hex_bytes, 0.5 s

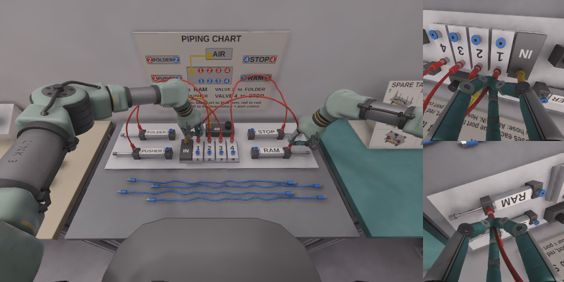R 333 560 464, -19 96 19, -68 -27 68, 1, tips 0 -8 148, 6 3 147, -9 7 148. L -61 561 508, 21 96 15, -79 26 -56, 0, tips 0 2 142, 8 -2 147, -6 -4 147. Base. Head 0 50. Camera 671, 0 77 64, 100 0 0

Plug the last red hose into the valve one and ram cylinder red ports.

8037CF896800800800E9E8007E18158318128257DC81E8247FE8057FE800800800BAA800800800800800800800800800800800800800800
